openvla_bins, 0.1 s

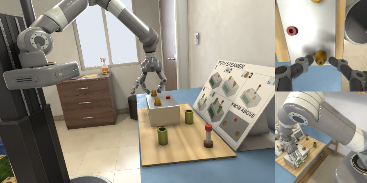R 88 -10 903, 10 96 26, -99 8 11, 36, tips 0 -31 176, 30 113 166, 0 29 178, -30 114 166. Base. Camera 1179, -11 -96 -26

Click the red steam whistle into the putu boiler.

128 121 124 128 128 128 63 128 128 128 128 129 127 128 128 128 128 129 127 128 128 128
